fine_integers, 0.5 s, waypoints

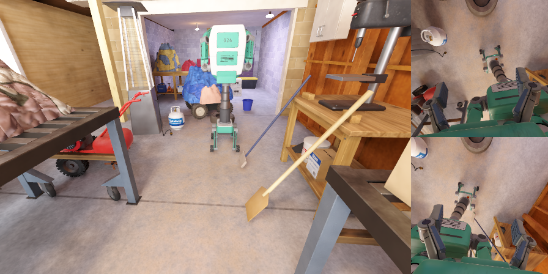R 435 -185 1458, 0 0 -100, 0 -100 0, 116. L 437 182 1471, 0 0 -100, 0 -100 0, 116. Base. Camera -2511 128 1344, 90 6 -43, 6 -100 -2
43462,-18545,145816,31399,0,-14,11600,43748,18173,147060,31401,1,-8,11599,0,0,0

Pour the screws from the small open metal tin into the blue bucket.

43525,-18579,145783,31415,-1,-11,11600,43812,18140,147038,31417,1,-9,11600,8796,-11221,468
